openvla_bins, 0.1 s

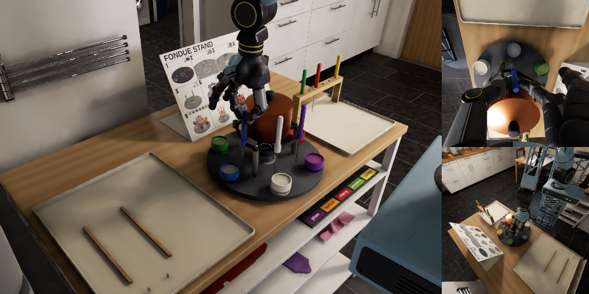R 63 -87 1025, -4 79 61, -67 -47 57, 11, tips 0 -18 175, 30 95 176, 0 16 177, -30 103 173. Camera 727, 0 -82 -57

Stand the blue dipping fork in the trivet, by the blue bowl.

128 121 123 128 129 128 36 128 124 128 128 134 125 128 132 128 128 133 124
